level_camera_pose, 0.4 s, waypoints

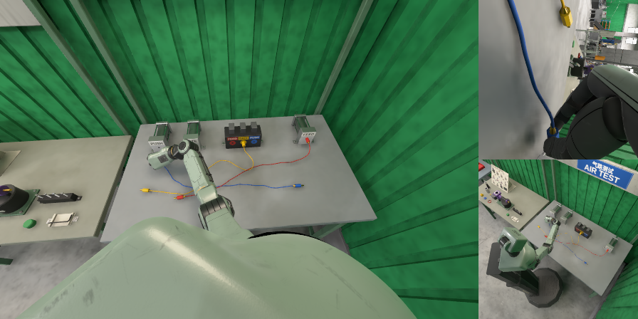R -433 758 549, -53 58 62, -76 0 -65, 3, tips 20 40 148, 22 71 150, 8 53 77, -14 50 68. Base. Head 43 54. Camera 790, 0 81 58, 100 0 0
R392689387447558562424500435003t500500500i500500500m500500500r500500500 B500500500 E500500

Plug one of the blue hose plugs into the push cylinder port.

R392684385472558577406500466000t501508498i500492498m500501499r500501499
